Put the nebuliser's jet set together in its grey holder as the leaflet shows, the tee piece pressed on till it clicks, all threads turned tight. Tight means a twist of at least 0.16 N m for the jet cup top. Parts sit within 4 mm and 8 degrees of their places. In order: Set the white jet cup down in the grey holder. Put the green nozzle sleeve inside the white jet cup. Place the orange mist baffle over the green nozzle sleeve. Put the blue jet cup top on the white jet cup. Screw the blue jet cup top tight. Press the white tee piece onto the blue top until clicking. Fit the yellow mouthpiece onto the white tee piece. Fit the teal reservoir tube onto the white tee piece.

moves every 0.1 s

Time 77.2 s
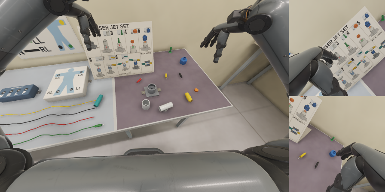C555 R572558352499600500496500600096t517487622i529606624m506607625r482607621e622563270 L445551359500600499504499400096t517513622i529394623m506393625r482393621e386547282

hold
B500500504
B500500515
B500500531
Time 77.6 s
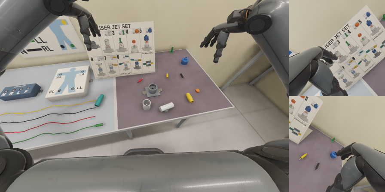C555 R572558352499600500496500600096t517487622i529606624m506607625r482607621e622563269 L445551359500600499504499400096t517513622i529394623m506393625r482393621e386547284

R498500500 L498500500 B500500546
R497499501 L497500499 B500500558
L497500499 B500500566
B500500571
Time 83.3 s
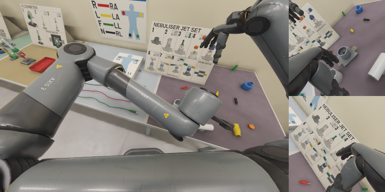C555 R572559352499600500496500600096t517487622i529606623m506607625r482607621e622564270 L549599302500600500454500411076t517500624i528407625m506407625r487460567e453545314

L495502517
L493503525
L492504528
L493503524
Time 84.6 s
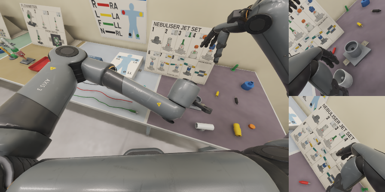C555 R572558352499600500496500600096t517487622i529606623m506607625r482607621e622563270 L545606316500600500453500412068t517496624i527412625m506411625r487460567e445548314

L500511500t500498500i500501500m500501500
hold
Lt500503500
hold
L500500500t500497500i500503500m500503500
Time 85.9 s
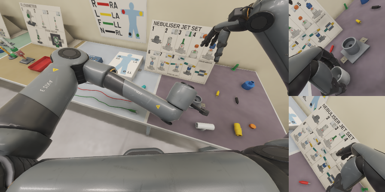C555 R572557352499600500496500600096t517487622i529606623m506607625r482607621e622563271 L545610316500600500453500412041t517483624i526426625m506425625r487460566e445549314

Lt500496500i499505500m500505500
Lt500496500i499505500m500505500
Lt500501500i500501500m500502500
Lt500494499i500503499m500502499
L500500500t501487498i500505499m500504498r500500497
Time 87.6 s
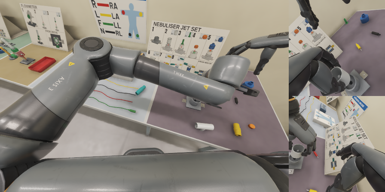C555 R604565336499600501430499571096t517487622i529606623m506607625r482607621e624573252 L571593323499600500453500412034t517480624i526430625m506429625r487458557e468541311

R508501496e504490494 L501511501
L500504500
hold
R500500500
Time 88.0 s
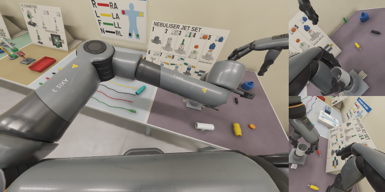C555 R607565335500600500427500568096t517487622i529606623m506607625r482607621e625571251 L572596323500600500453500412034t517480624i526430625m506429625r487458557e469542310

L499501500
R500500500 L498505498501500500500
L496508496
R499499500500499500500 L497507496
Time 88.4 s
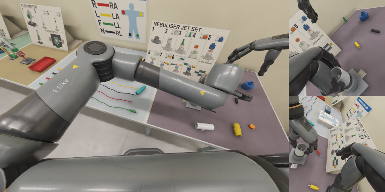C555 R607565335500600500427500568096t517487622i529606623m506607625r482607621e625571251 L571598322500600501453501412034t517480624i526430625m506429625r487458557e468543310

hold
R500500500
hold
L500500500t502483496r500499499
L500505500
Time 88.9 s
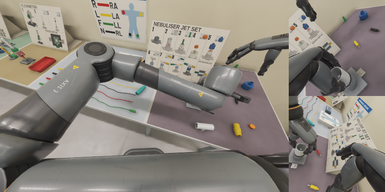C555 R607565335500600500426500567096t517487622i529606623m506607625r482607621e625570251 L571598322500600501453501412034t517480624i526430625m506429625r487458557e468543310

L500510500
L500512500
L500511500
L500506500
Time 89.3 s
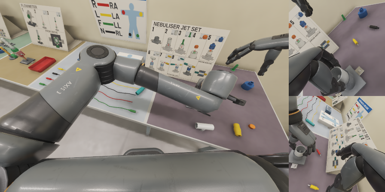C555 R607565335500600500426500568096t517487622i529606623m506607625r482607621e625570251 L571603322500600501453501412034t517480623i526430625m506429625r486457556e469546310

L500502500
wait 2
Lt501492499i500504499m500504499
Lt500501500i500501500m500501500
Li500499500m500499500
Lt500501500i500498500m500498500
Lt500501500i500497500m500497500
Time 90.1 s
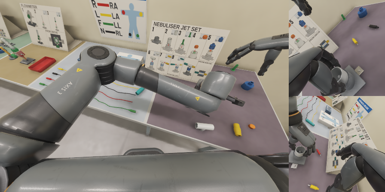C555 R607565335500600500426500568096t517487622i529606623m506607625r482607621e625570251 L571604322500600501453501412038t517482624i526428625m506428625r486457556e469546310

Lt500502500i500497500m500497500
Lt500506500i501492500m500493500r500501504
Lt500504500i501494500r500503506
Lr500503507
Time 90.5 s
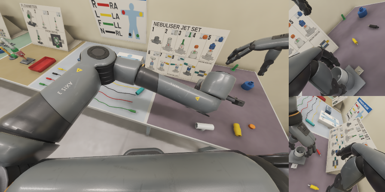C555 R607565335500600500426500568096t517487622i529606623m506607625r482607621e625570251 L571604322500600501453501412049t517487624i526421625m506421625r487459561e469546310

Lr500501505
Lr500500504
hold
Lr500500502
hold
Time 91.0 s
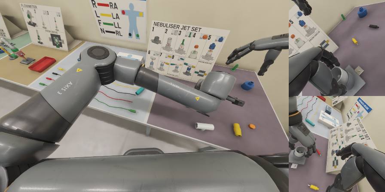C555 R607565335500600500426500568096t517487622i529606623m506607625r482607621e625570251 L571604322500600501453501412050t517487624i527420625m506420625r487460566e469546310

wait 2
Rr501492501
Rr503463497
Rr505438472
Rr504447451
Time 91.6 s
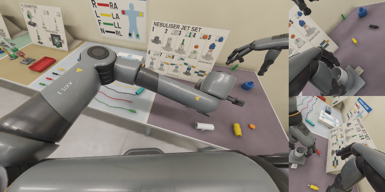C555 R607565335500600500426500568096t517487622i529606623m506607625r487553606e625570251 L571604322500600501453501412050t517487624i527420625m506420625r487460566e469546310

Rr501473456
Rr500494476
hold
Rr500500495
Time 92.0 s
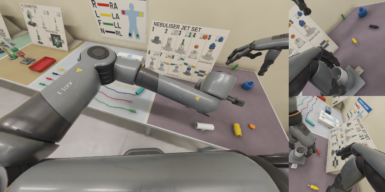C555 R607565335500600500426500568096t517487622i529606623m506607625r487539571e625570251 L571604322500600501453501412050t517487624i527420625m506420625r487460566e469546310

R503502503500504500500t500505502i499495501m500494500r500501496 L500494500
R508505508500510501500t500511502i499489501m500489500 L500484500
R515509514500517502500t500511502i499489501m500488500 L495474499
R522513520499524502500t500510500i499488500m500488500 L486468499
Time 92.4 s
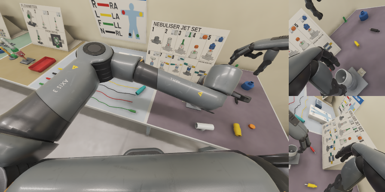C555 R611568340498600500440499580080t517498624i528594625m506595625r487540567e625571250 L569596322500600501453501412050t517487624i527420625m506420625r487460566e467544311

R526516525500530503500t500510500i499488500m500488500 L473467500
R529518528501534503500t500510500i499489500m500488500 L458470499e461485507
R531519529501536503500t500511500i500496500m500490500 L449473499
R531519530502537502500t500509500i500495500m500495500 L445474499
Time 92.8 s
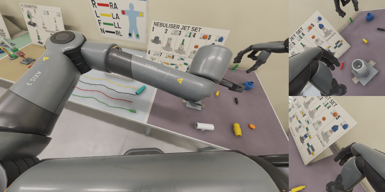C555 R624576352492600501487498599055t517510624i527583625m506581625r487540567e625572250 L551583321501600501453502412050t517487624i527420625m506420625r487460566e452538313

R531519530503537502500t500502500m500497500 L448476499
R532519530503537502500t500502500 L454478498
R532519530503537502500t500506499i500497499m500495499r500500499 L464483499
R531519530504537501500t500500499i500499500m500499500 L474488499e476492494
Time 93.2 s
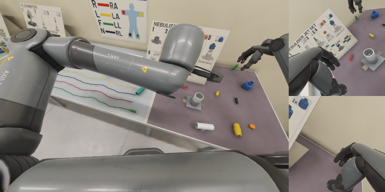C555 R636583364490599508534496594048t517514624i526579625m506579624r487540567e625572254 L535575321501600501453502412050t517487624i527420625m506420625r487460566e433536312

R531520530505537501500t499500500m500501500 L484493500e486495496
R531520530505537501500t500498500i500501500 Le495496498
R531519531505537500500
R531519531505537499500
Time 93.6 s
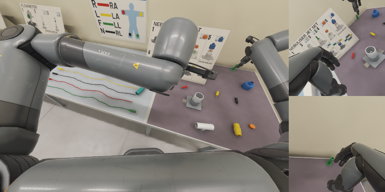C555 R651592379496598518582493557049t517514623i526579624m506580624r487540566e620573267 L531573321500600501453501412050t517487624i527420625m506420625r487460566e429534311

R528518528505535499500r500500501
R524516525504531498500
R519511520503525498500
R513507514502518498500
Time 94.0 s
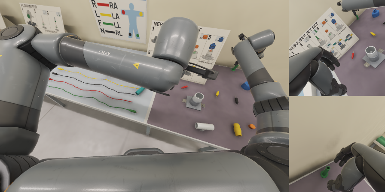C555 R661599389505597522598491519049t517514623i527579624m506580624r487540567e610573285 L531573321500600501453501412050t517487624i527420625m506420625r487460566e429534311

R508505508502511498500
hold
hold
hold
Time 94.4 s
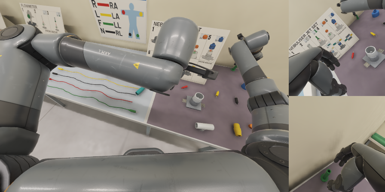C555 R662600390507597523599490512049t517514623i527579624m506580624r487540567e607572290 L531573321500600501453501412050t517487624i527420625m506420625r487460566e429534311

R504506507t500505500i500495500m500495500
R507513513
R504517511t500505500m500495500
R502517505t500503500m500499500r500500499
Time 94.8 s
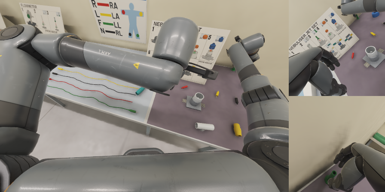C555 R664605394507597523599490512039t517519623i526575624m506574624r487540567e603570294 L531573320500600501453501412050t517487624i527420625m506420625r487460566e429534311

R501510501t501514498i500494499m500494498r500500497
R500503500500500500500t500501500i500499500m500499500r500500499
Rt500509498i500495499m500494499r500500499
Rt499494501i500502501m500502501r500500502
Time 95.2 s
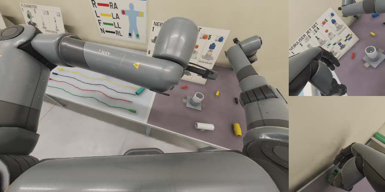C555 R664607394507597523599490512027t517526622i526571624m506570624r487540565e602571296 L531573321500600501453501412050t517487624i527420625m506420625r487460566e429534311

R500500500
Rr500500501
R500500499t500504500i500495500m500496500
R500502499
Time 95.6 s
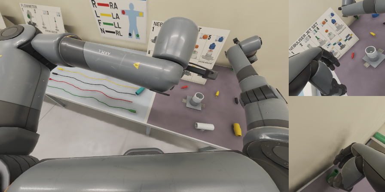C555 R664607394507597523599490512031t517523623i526570625m506571624r487540567e602571295 L531573321500600501453501412050t517487624i527420625m506420625r487460566e429534311

Ri499494500
Rt500504500i500495500m500496500
Rt500503500i500495500m500496500
Rt500503500i499494500m500496500
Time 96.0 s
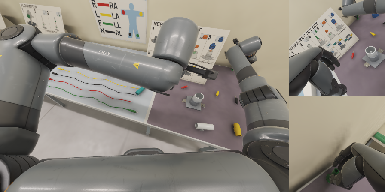C555 R664608394507597523599490512020t517528623i525564625m506565624r487540567e602571295 L531573321500600501453501412050t517487624i527420625m506420625r487460566e429534311

Rt500503500i499495500m500496500
Rt500503500i499494500m500496500
Rt500504500i499494499m500496500
Rt500504500i499494499m500496500
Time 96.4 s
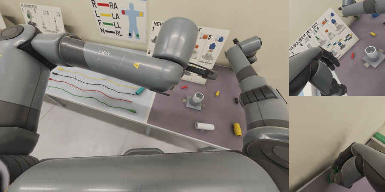C555 R664608394507597523599490512012t517531623i524558625m506561624r487540567e602571295 L531573321500600501453501412050t517487624i527420625m506420625r487460566e429534311

Rt500504500i499495500m500496500
Rt500499500i500498500m500496500
Rt500502500i500500499m500499500
R499495498500499500500t501507498i500499499m500499499r500500498
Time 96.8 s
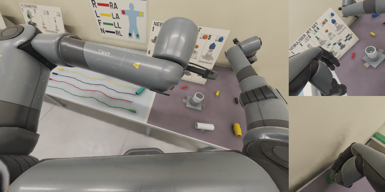C555 R664608394507597523599490512008t517532624i524555624m506558625r487540567e602571295 L531573321500600501453501412050t517487624i527420625m506420625r487460566e429534311

R497486493t501512497i500497499m500498498r500500497
R489480487500494500500t501507497i500498499r500500497
R478479479500485501500t500506498i500497498r500500497e524517461
R469482472499475501500i500497498m500495498r500500497e526520449
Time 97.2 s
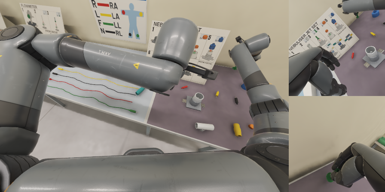C555 R658600387503597524596490528005t517535623i524554623m506559624r487540563e609576285 L531573321500600501453501412050t517487624i527420625m506420625r487460566e429534311

R461485467499468501500t500507498i500497499r500500497e527516442
R455488465499464501500r500500497
R452489465499462501500t500508498r500500497
R452489465498462501500
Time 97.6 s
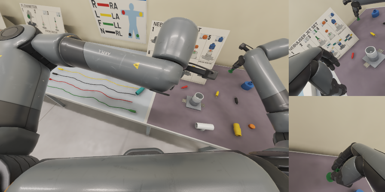C555 R638595372492597522569489572005t517535623i524554624m506559624r487540559e619581260 L531573321500600501453501412050t517487624i527420625m506420625r487460566e429534311

R452489465498462501500i500497499m500495498r500501498
R453489466498462501500
R453489466498462501500
R452489466499462501500m500494498r500501499
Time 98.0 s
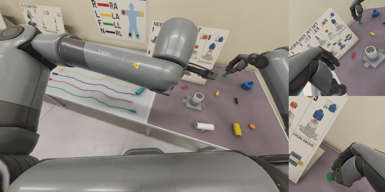C555 R618590357483598513520490597005t517535623i524554624m506559624r487541557e622581245 L531573321500600501453501412050t517487624i527420625m506420625r487460566e429534311

R452489466499462501500
R452489466498462501500
R452489465498462501500
R452488466499462501500
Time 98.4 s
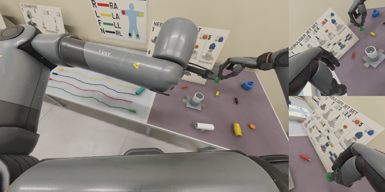C555 R597586341480598502466491594005t517535623i524554623m506559625r487542557e621582240 L531573321500600501453501412050t517487624i527420625m506420625r487460566e429534311

R452488466499462501500
R453488467499463501500
R455489468499465501500e503492510
R461494473499470501500
